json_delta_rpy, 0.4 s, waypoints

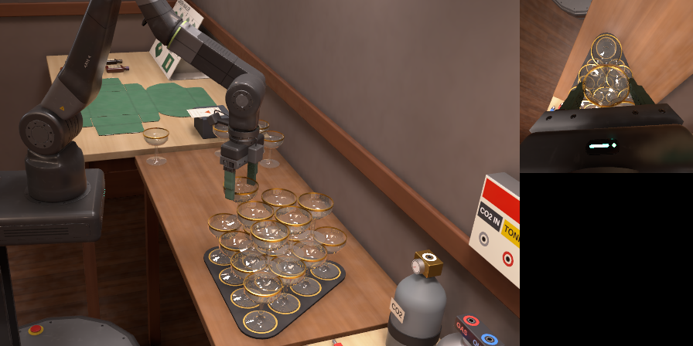R 501 -231 221, 0 0 -100, 67 74 0, 79. Base. Camera 288 -1489 908, 18 87 -45, 98 -17 6

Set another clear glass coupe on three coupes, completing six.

{"arm": {"position": {"x": 4.3, "y": -4.6, "z": -16.4}, "grip": 0.87}, "base": {"forward": 0.1, "left": 0.0, "turn_left": 0.0}}
